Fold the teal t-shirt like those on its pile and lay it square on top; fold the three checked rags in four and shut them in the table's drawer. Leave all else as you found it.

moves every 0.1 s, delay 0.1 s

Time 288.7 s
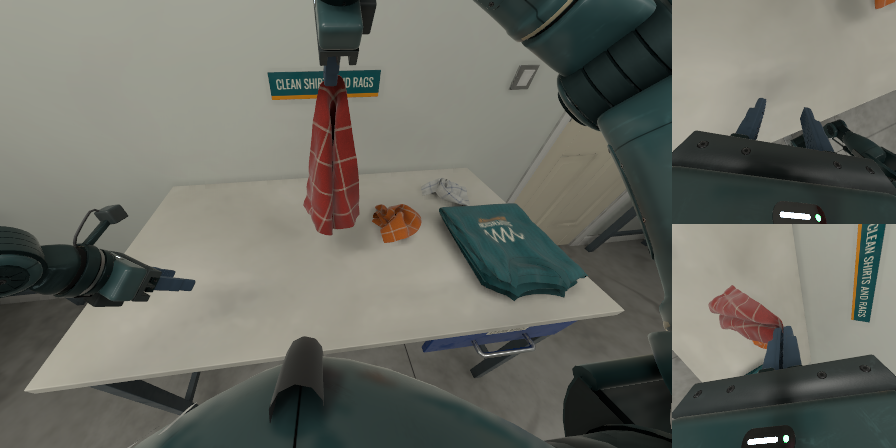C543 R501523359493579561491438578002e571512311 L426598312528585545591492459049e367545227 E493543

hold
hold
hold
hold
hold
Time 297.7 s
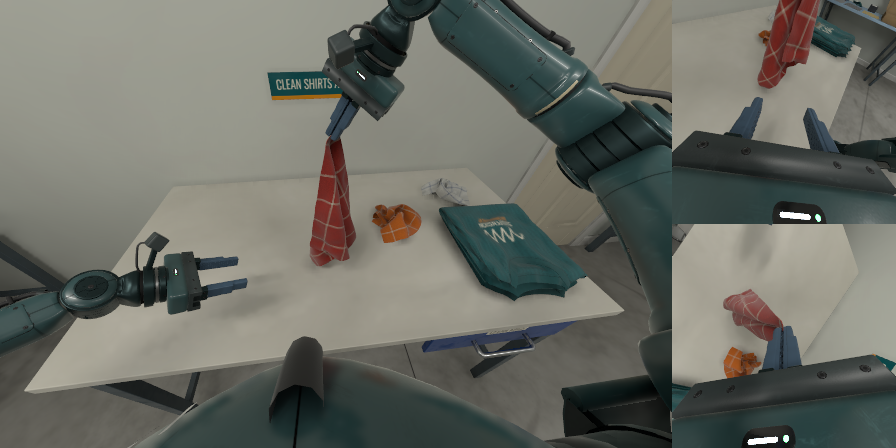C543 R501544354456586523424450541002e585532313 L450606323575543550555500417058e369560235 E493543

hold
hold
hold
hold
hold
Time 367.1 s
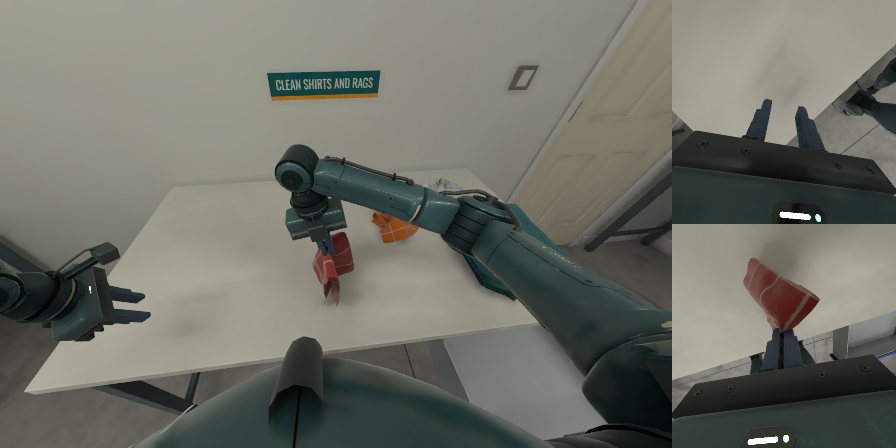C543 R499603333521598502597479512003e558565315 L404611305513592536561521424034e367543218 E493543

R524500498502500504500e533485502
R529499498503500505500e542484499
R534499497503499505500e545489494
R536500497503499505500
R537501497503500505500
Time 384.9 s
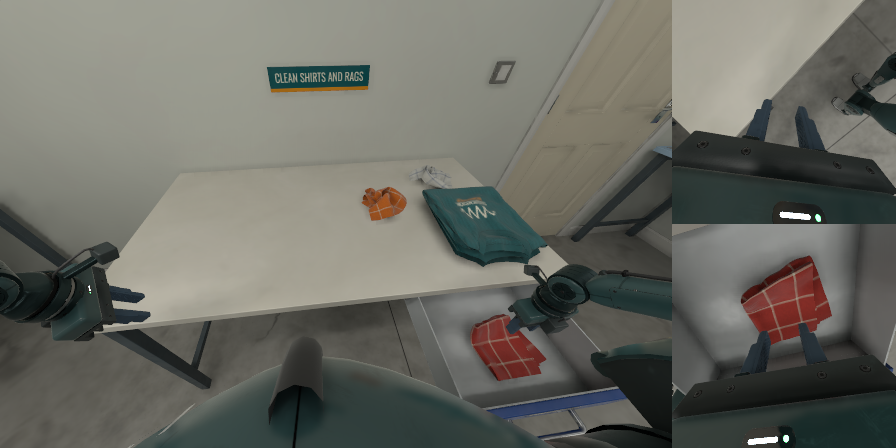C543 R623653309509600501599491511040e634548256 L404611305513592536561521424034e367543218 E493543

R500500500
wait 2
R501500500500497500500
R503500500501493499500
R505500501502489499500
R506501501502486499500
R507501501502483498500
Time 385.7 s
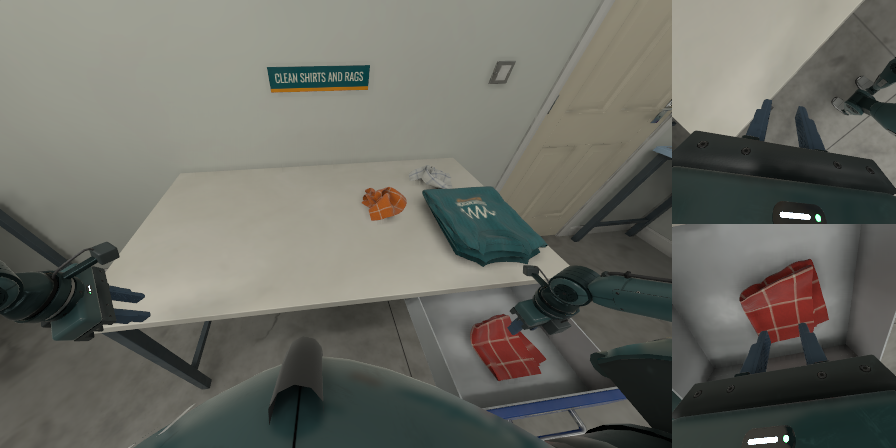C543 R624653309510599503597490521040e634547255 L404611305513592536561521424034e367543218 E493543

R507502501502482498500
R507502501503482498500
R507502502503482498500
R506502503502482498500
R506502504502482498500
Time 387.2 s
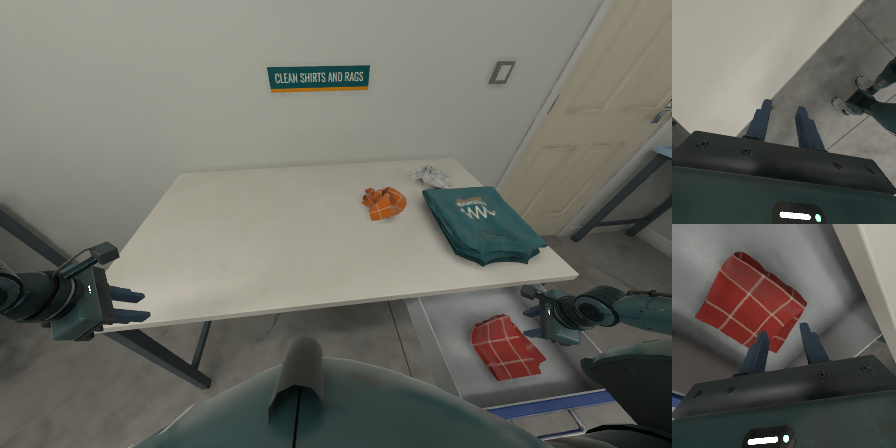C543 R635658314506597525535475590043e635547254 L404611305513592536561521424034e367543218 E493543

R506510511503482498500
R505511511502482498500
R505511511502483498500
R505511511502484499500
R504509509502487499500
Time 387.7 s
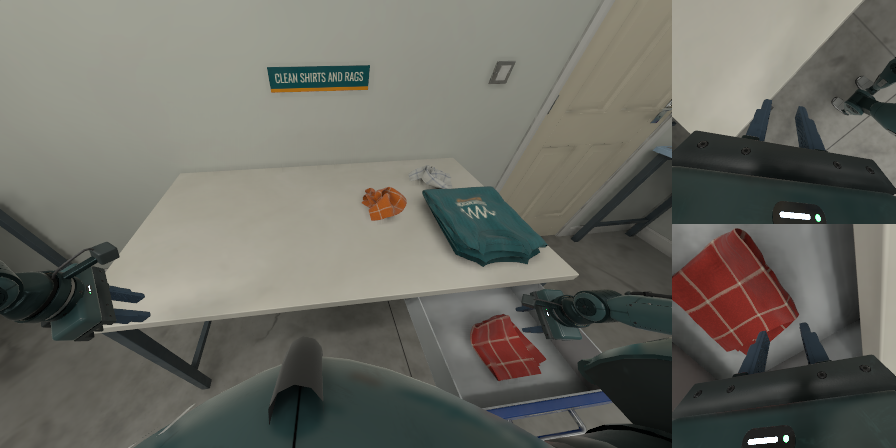C543 R638664320500596529503471596043e633552258 L404611305513592536561521424034e367543218 E493543

R503506507502491499500
R502503504501495499500
hold
hold
hold
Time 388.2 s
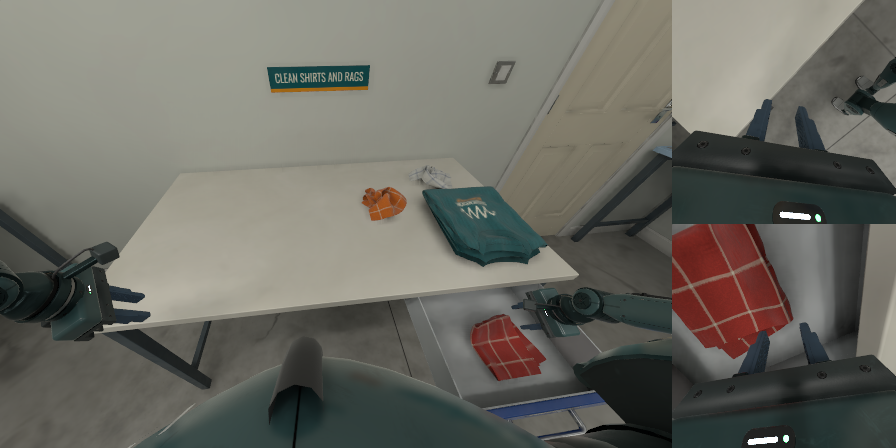C543 R639667323496595531489469594043e632555261 L404611305513592536561521424034e367543218 E493543

R499503500
R498505500
R497509501
R497511502
R496512503
R497513502e495507510
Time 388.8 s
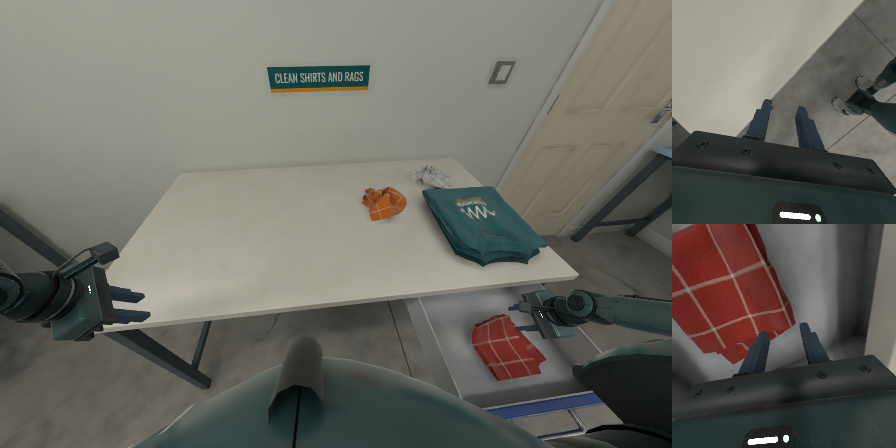C543 R638670323496595531489469594043e631558262 L404611305513592536561521424034e367543218 E493543

R498514502e495510509
R498513503e495511507
R499513502
R499511503
R499510502
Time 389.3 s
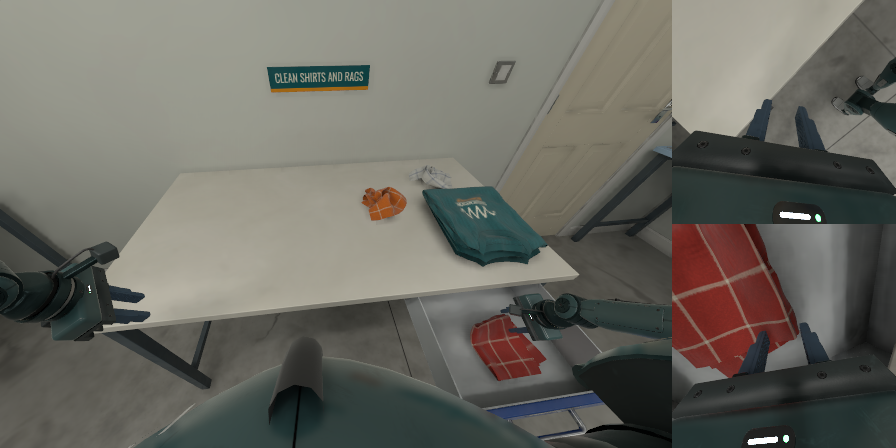C543 R637677325496595531489469594043e629563266 L404611305513592536561521424034e367543218 E493543

R500507502
R500504501
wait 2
R500500500
hold
R500500500500500500496
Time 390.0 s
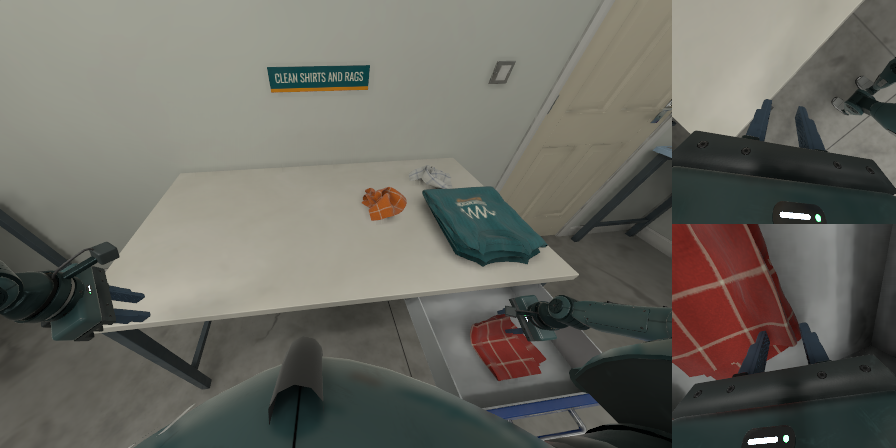C543 R636680325496595531489469594043e627566267 L404611305513592536561521424034e367543218 E493543

hold
R500500500500500500496
hold
hold
hold
R500500500500500500496
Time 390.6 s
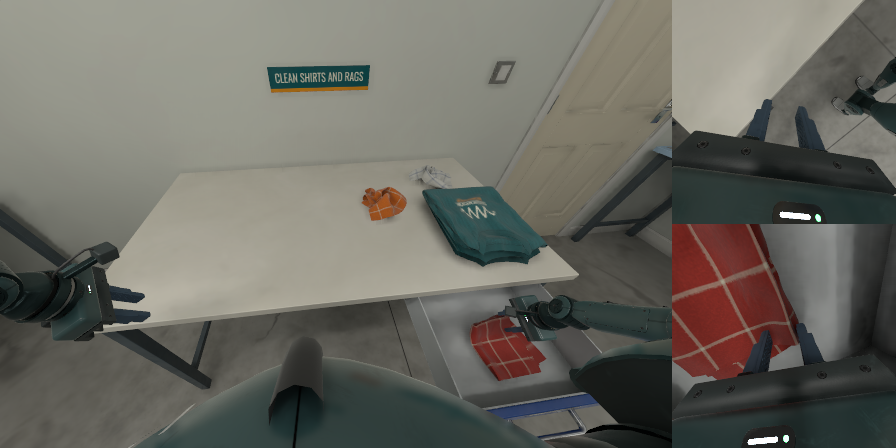C543 R636680325496595531489469594035e627566267 L404611305513592536561521424034e367543218 E493543

hold
R500500500500500500496
hold
R500500500500500500496
hold
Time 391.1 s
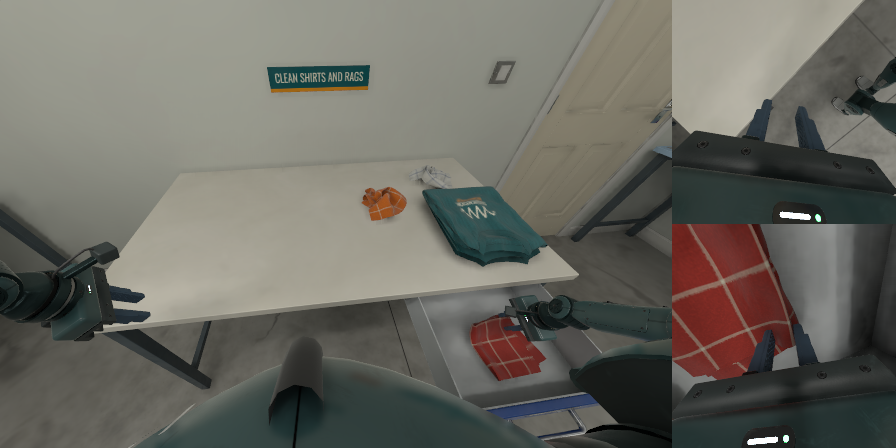C543 R636680325496595531489469594024e627566267 L404611305513592536561521424034e367543218 E493543

hold
hold
R500500500500500500496
hold
R500500500500500500496
hold
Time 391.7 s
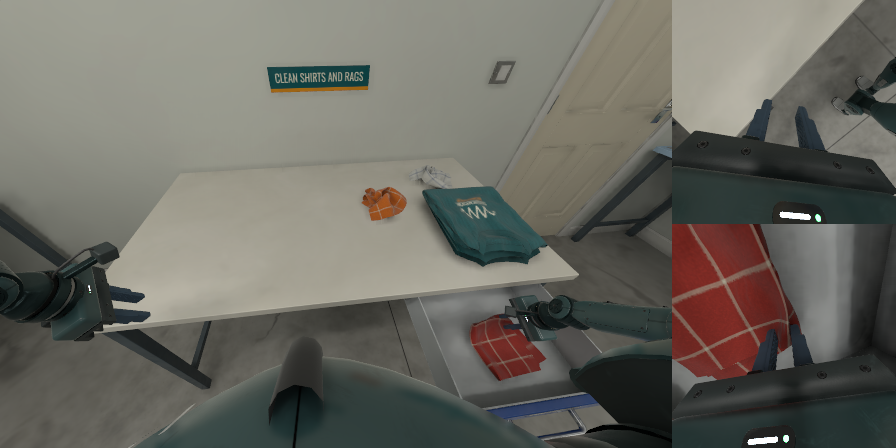C543 R636680325496595531489469594016e627566267 L404611305513592536561521424034e367543218 E493543

R500500500500500500497
hold
hold
hold
R500500500500500500496
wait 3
R500500500500500500497
hold
R500500500500500500497
hold
hold
R500500500500500500494
R500500500500500500494
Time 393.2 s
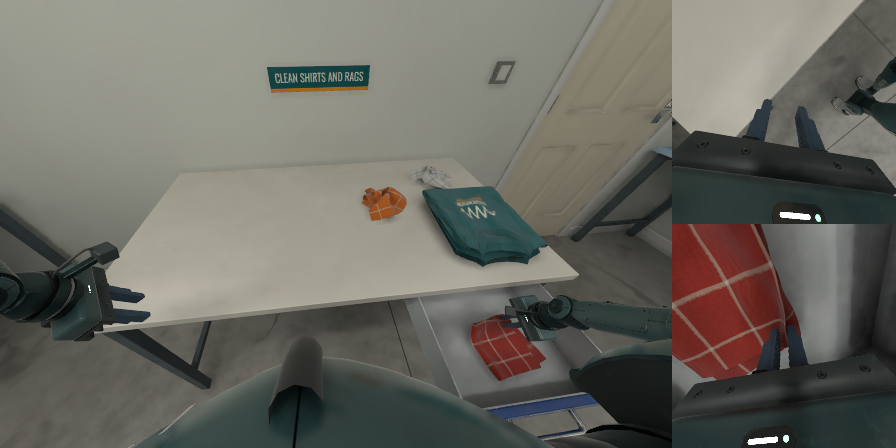C543 R636680325496595531489469594012e627566267 L404611305513592536561521424034e367543218 E493543

hold
hold
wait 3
R499494498
R498487496499500500500
R497480494
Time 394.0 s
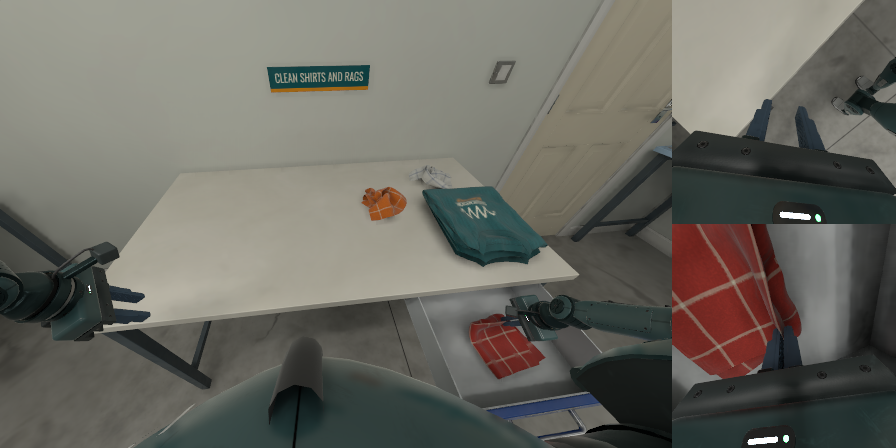C543 R636679325496595531489469594003e627565267 L404611305513592536561521424034e367543218 E493543

R495475493499500500500
R495471491499500500500
R494468490498500500500
R494467490
R494467492499500500500
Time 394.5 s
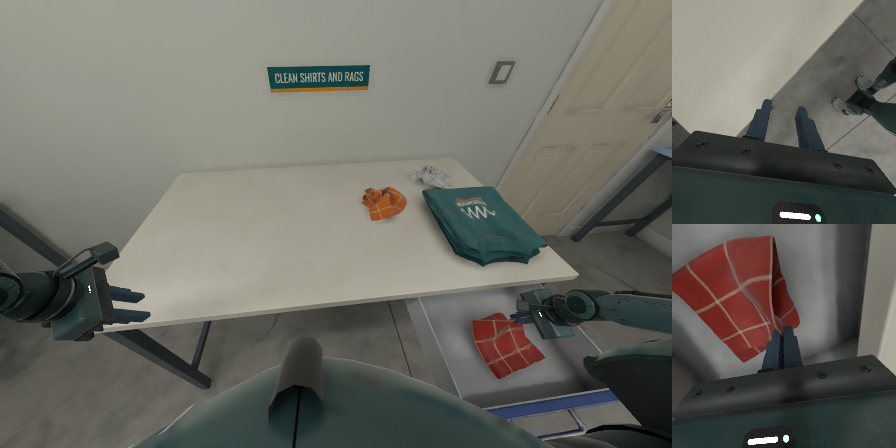C543 R634666321497596529489471595003e632553260 L404611305513592536561521424034e367543218 E493543

R494468493499500499500
R494468493
R494467493500500499500
R494467493500500499500
R494467494499500499500
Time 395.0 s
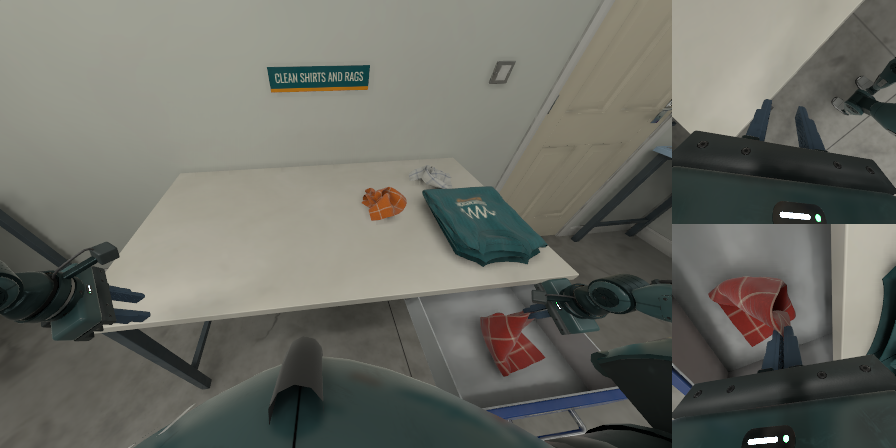C543 R630646316499596528489472595003e635543248 L404611305513592536561521424034e367543218 E493543

R495468494499500499500e501489477
R494468494500500498500
R494467494
R494467494499500499500
R494467495499500499500
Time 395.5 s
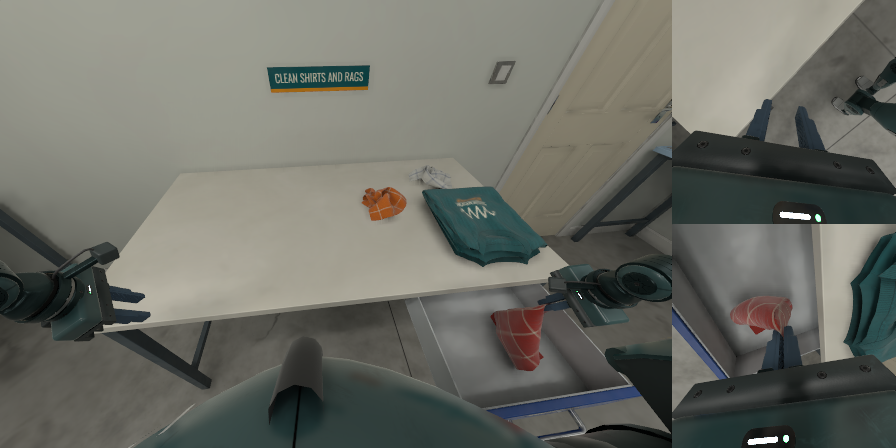C543 R628631313502596527489473596003e635536237 L404611305513592536561521424034e367543218 E493543

R494467495500500498500
R495468495
R495469496500500499500
R495472497499500499500
R496477498e498499492
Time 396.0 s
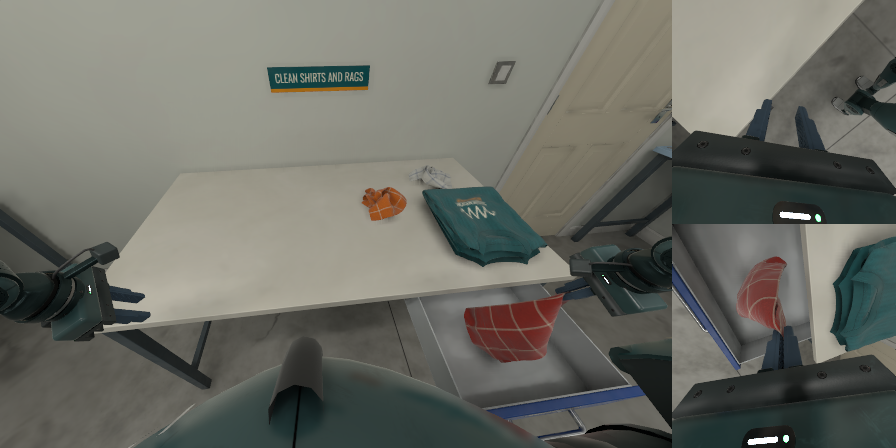C543 R624612311505596527488474596003e634532228 L404611305513592536561521424034e367543218 E493543

R497484499500500499500e499502493
R498491499
hold
hold
hold
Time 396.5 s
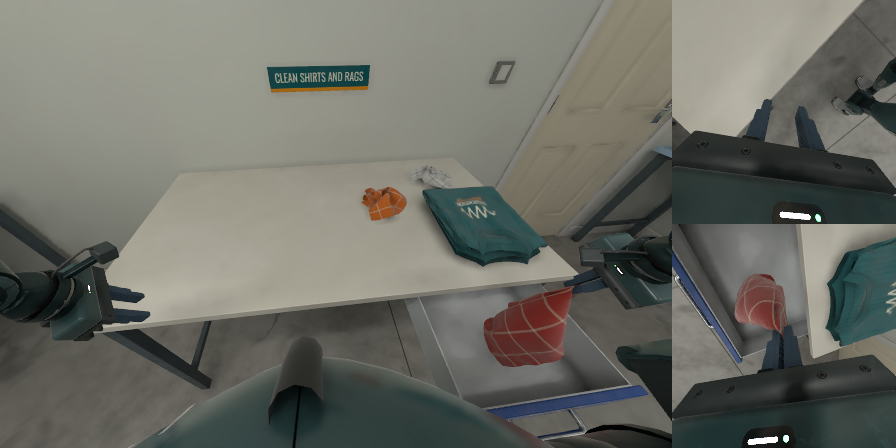C543 R623605310506596527488474596003e633531225 L404610305513592536561521424034e367543218 E493543

hold
hold
hold
hold
hold
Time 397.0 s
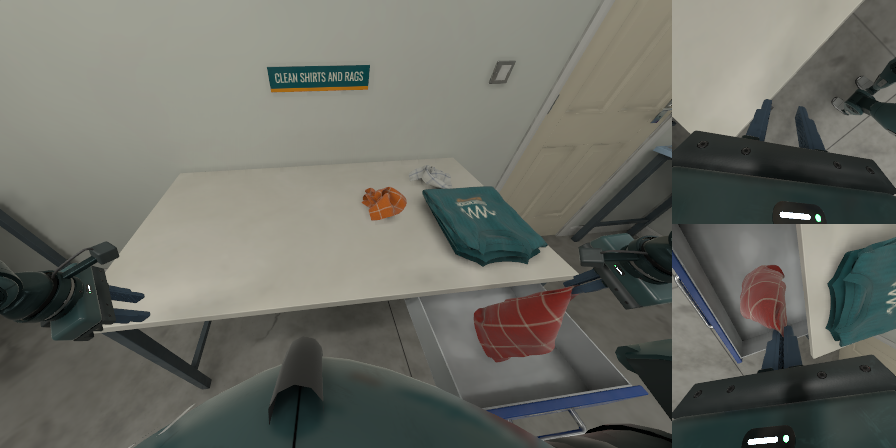C543 R623605310506596527488474596003e633531225 L404610305513592536561521424034e367543218 E493543

hold
hold
hold
R499491500501500500500 L501500501500500499500
R497481501 L502499501501500498500
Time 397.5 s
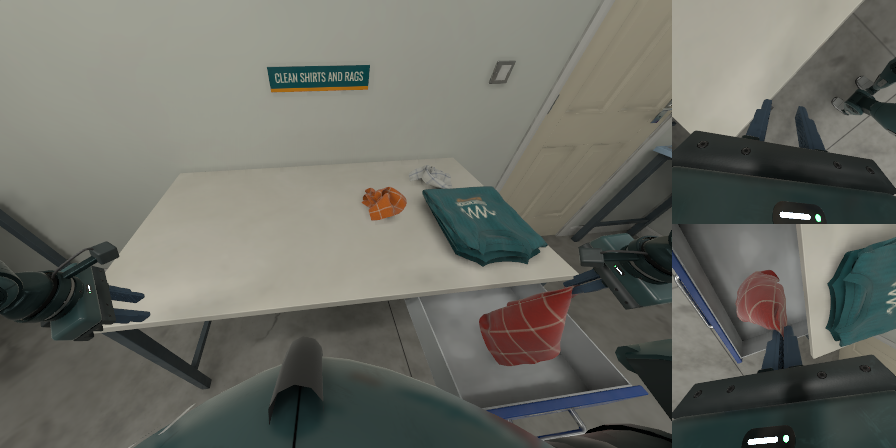C543 R623605310506596527488474596003e633531225 L404610305513592536561521424034e367543218 E493543

R495471501502500499500 L503499502501501497500
R492465502503500499500 L504498502502501496503
R490460503504500499500 L506498504502501496500
R488458504504500499500 L506498503502501496500
R487459505503500498500e502505502 L507498504502501495500
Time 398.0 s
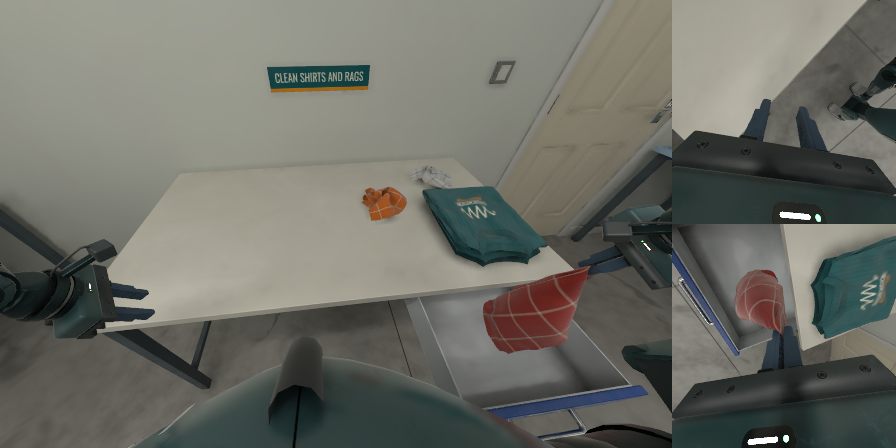C543 R619587311507594532487469594003e632530221 L406610306519590538561519423037e367542218 E493543

R485462505503500499500 L507498504502501495500
R484465506504500499500 L508499504502501495500
R483467506504500499500 L508499504502501495500
R482470507504500499500 L509498504502501495500
R481473507504500499500 L509498504502502495503
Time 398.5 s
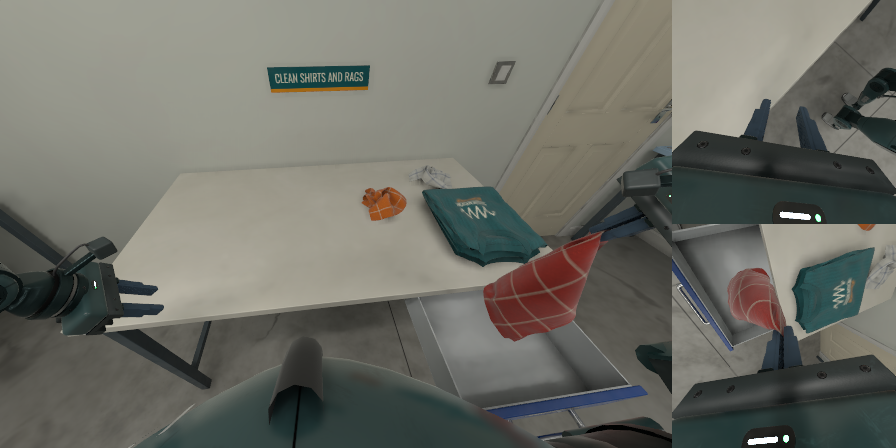C543 R611568314510592538487463592003e633533225 L410609308528587541562517423037e367543218 E493543

R481477507504500498500 L509498505502502495500
R480480508503500499500 L509498505502501495500
R478483510503500500500 L510498504502501494500
R477486512503499501500 L511499504502501494500
R474487514503499502500 L512499505502502493500
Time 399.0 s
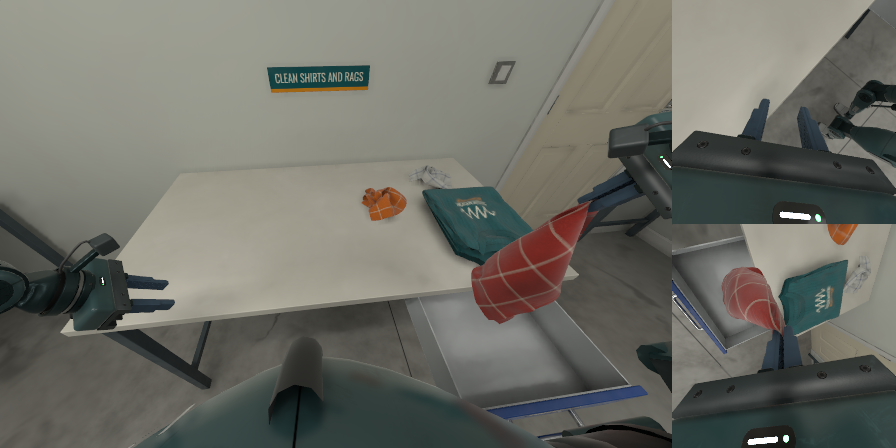C543 R601558318511589544486458590003e635535237 L415608310536583543561514422040e367543220 E493543

R472488518502499502500 L512498505503502493500
R470488521502499502500 L513498505503501493500
R468489523502499502500 L514498506503501493500
R467490524503500502500 L514497506503502493500
R466491524503500502500e481506549 L514497506503502493500
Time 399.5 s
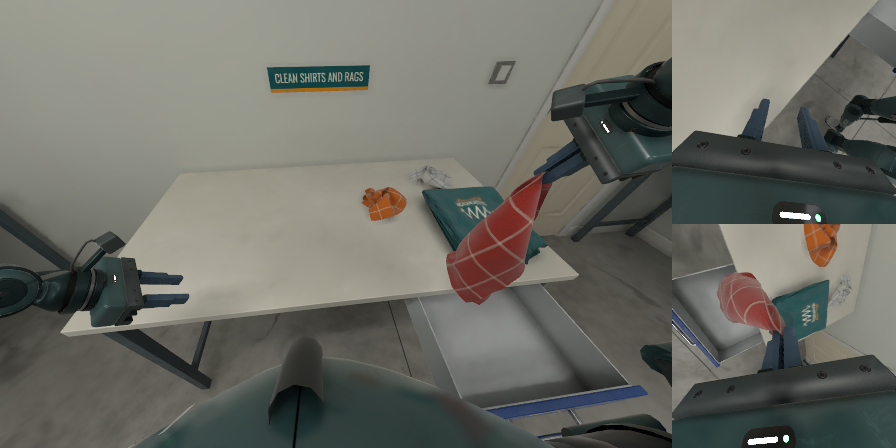C543 R586551328507588548486453587003e632542263 L422607313547575546560510421040e367544222 E493543

R465493523503499503500e481498541 L514498505503502493500
R464493522503499503500e481492534 L514498505503502493500e500503504
R464495520503499502500e481489529 L513498505502501493500
R464496518503499502500e482490526 L513497506502501493500
R464499515501496503500e483495523 L513499506502501494500
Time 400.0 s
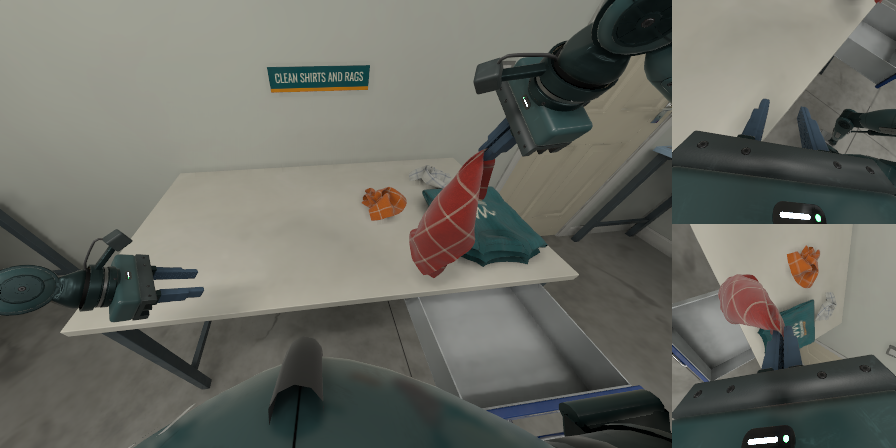C543 R566547342503585553488448585003e622541285 L430606316559565548559506419040e367545226 E493543

R464500512500492504500 L511499506503501495500
R463500511500491505500 L511499506502501495500
R463500511499490505500 L511499506502501495500
R462500511499490504500 L511500506502501495500
R462500510499490504500 L511500505502501495500
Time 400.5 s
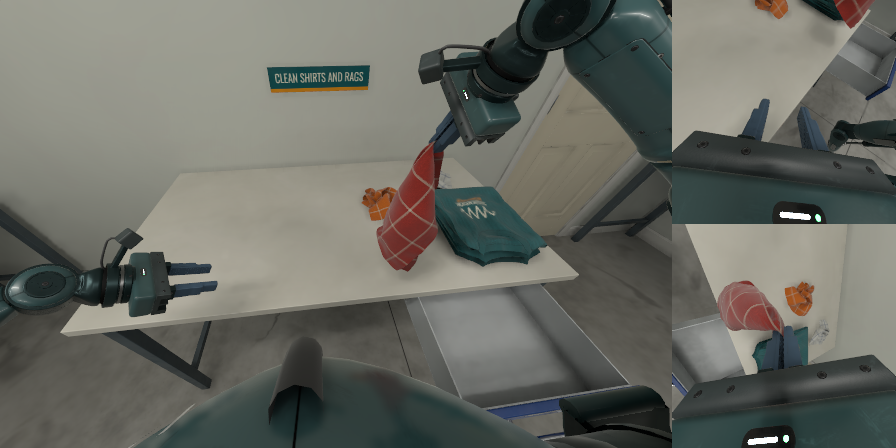C543 R546547348489585551479448583003e612540296 L436605320566557549558504418040e367547230 E493543

R461499509500490505500 L510499505502501495500
R461499508500490505500 L510499506502501495500
R461500507499490504500 L511500506502501495500
R461500507499491504500 L511501506502501495500
R462500506499491505500 L509501506502501495500
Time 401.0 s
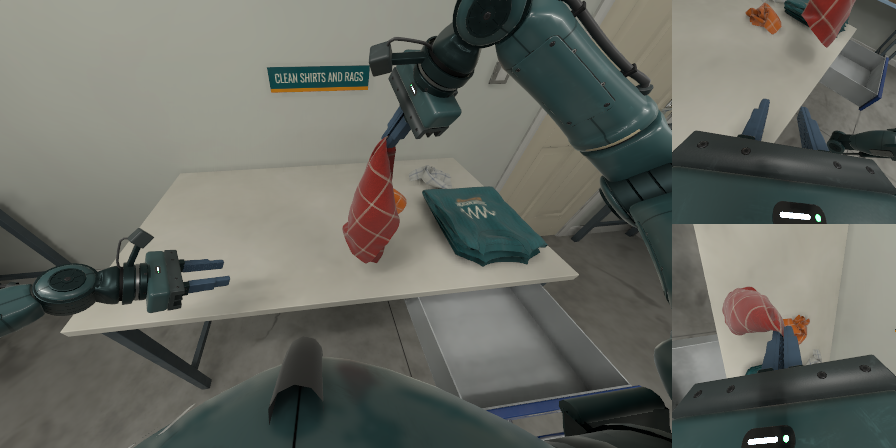C543 R525547353474585546469447579003e600541306 L442605323572549550556501417040e367550235 E493543

R465500504500492505500 L508500505502501495500
R472499502500493503500 L507499504502501496500
R480499501500495502500 L505500503501501498500e501500507
R489500501 Le500498504
hold
